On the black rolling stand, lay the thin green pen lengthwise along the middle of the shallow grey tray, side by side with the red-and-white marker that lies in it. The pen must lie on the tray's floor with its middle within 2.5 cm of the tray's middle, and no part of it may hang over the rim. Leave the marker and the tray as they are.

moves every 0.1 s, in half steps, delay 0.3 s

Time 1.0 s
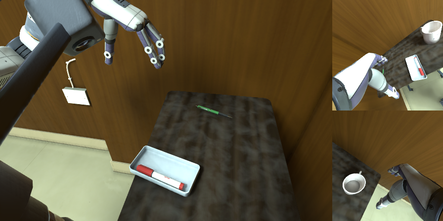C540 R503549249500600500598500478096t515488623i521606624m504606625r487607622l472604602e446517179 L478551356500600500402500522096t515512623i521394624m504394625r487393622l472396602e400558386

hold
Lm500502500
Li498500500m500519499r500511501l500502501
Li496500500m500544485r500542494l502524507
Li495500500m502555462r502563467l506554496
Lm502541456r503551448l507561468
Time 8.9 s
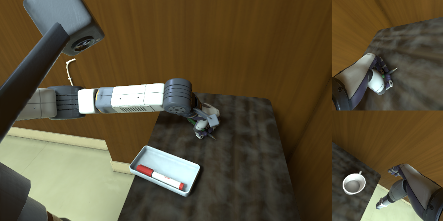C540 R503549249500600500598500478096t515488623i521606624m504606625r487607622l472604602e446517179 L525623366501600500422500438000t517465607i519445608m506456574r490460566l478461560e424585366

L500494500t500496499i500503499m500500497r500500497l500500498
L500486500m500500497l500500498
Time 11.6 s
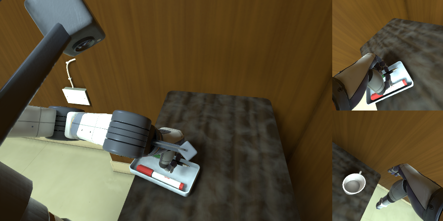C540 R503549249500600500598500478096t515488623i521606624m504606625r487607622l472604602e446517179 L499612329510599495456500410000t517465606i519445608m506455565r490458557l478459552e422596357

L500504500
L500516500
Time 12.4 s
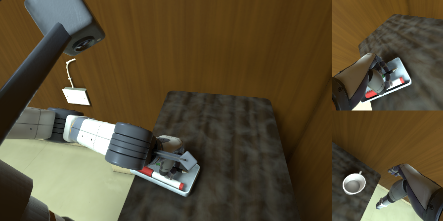C540 R503549249500600500598500478096t515488623i521606624m504606625r487607622l472604602e446517179 L498618329510599494458499409000t517465606i519445608m506455565r490458557l478459552e420598356

Lt501497499i500503499
Lt500499500i500501500
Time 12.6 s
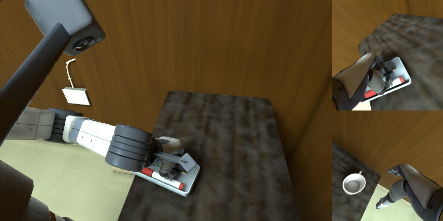C540 R503549249500600500598500478096t515488623i521606624m504606625r487607622l472604602e446517179 L498618329510599495458499409000t517465606i519445608m506455565r490458557l478459552e420598356

Lt500501500i500499500
Lt500504501i500497499
Lt500503499i500497499
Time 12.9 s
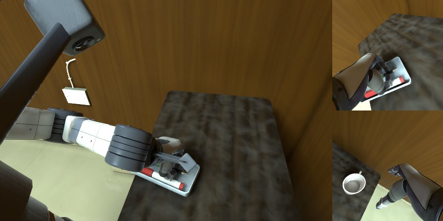C540 R503549249500600500598500478096t515488623i521606624m504606625r487607622l472604602e446517179 L498618329510599494458499409000t517465606i519445608m506455565r490458557l478459552e420598356

hold
L500498500t500499499i499497500m500501504r500500503l500502502
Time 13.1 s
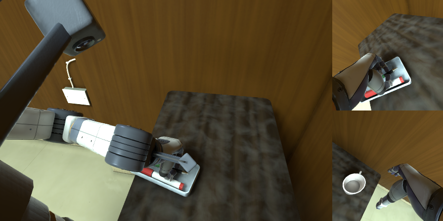C540 R503549249500600500598500478096t515488623i521606624m504606625r487607622l472604602e446517179 L498618329510599494458499409000t517465607i519444608m506455565r490458557l478459552e420598356

L500488500t500499500m500501507r500501504l501502503
L500476500t500499501m500501507r500501503l500501505
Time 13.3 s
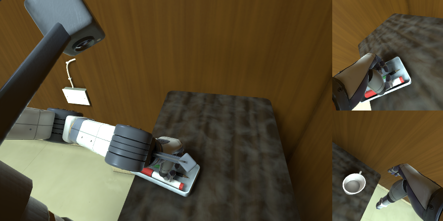C540 R503549249500600500598500478096t515488623i521606624m504606625r487607622l472604602e446517179 L498618329510599494458499409004t517468607i519442607m506455565r490458557l478459552e420598356

L502454496m500500502r500500502l500500504e528450536
L500436496500502500500m500500502r500500502l500500503e545392572
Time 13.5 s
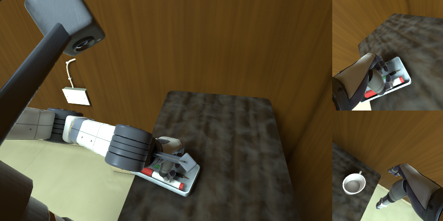C540 R503549249500600500598500478096t515488623i521606624m504606625r487607622l472604602e446517179 L498618329510599494458499409005t517468606i519441607m506456566r490458558l478459553e420598356

L491422495m500500502e550352584
L478416490r500500502l500500502e543344571
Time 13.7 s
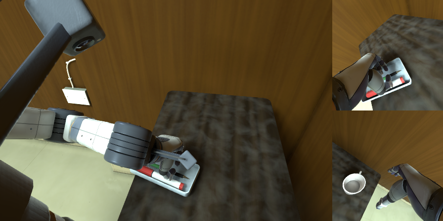C540 R503549249500600500598500478096t515488623i521606624m504606625r487607622l472604602e446517179 L498616329510599494458499409004t517467606i518439608m506457571r490459561l479461555e421597356

L470418488m500500502r500500502e532360549
L468432487e520386531
